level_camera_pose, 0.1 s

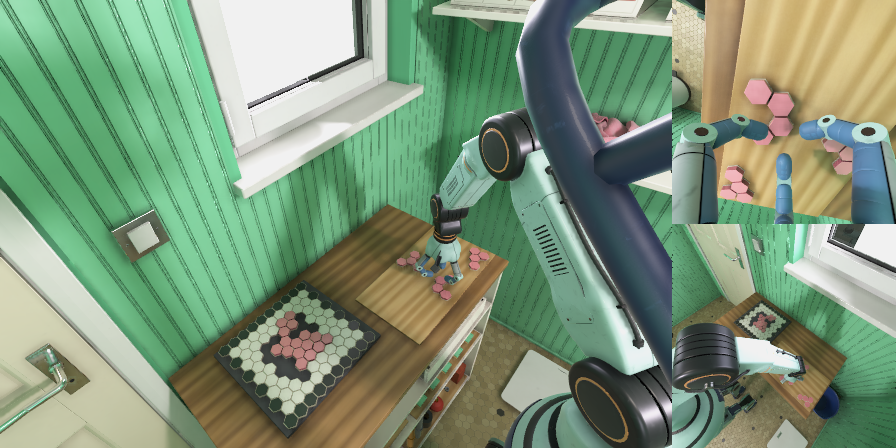R 225 832 705, 0 100 -1, -56 1 83, 38, tips 0 -27 132, 23 13 133, -23 14 132. Base. Camera 872, -6 65 75, 100 9 0
R556708426500600499444501583038t500500500i500500500m500500500 B500500500

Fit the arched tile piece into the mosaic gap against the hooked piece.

R556709426500600499443501582038i501500500
